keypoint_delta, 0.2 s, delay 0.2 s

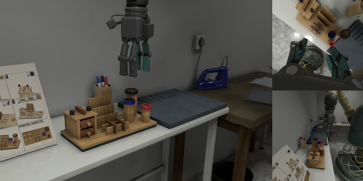R 1 160 777, 0 100 1, 46 -1 89, 71. Camera 377, 1 28 96, 100 -2 0

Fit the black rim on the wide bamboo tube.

R504476452464499531534501467
